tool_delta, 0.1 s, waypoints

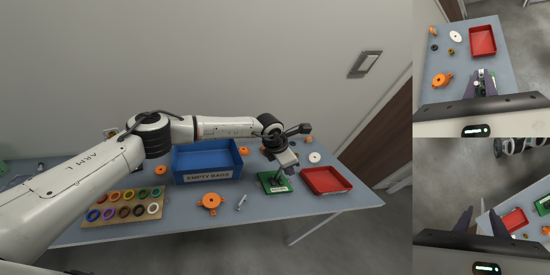R 586 344 138, 0 100 0, -81 0 58, 49. L 317 432 324, 57 82 6, 11 0 -99, 16. Base. Head 13 40. Camera 522, 0 64 77, 100 0 0

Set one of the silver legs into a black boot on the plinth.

R500500500 L483498499501500500491 B500500500 E501500
